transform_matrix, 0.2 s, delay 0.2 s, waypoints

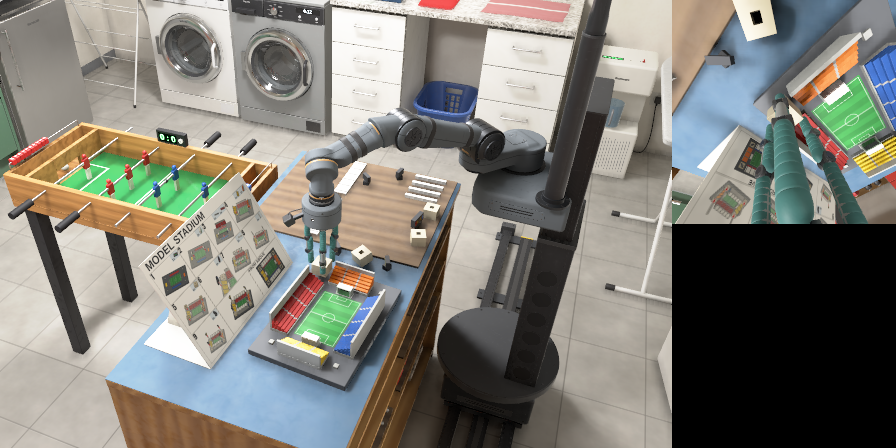R 466 520 70, 0 0 -100, -100 4 0, 50. Base. Camera -78 1717 1173, 31 -74 -60, -92 -39 1
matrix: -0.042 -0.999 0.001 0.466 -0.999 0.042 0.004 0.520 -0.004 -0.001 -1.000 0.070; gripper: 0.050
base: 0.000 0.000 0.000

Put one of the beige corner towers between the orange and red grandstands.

matrix: -0.030 -1.000 0.001 0.465 -1.000 0.030 0.002 0.519 -0.002 -0.001 -1.000 0.060; gripper: 0.043
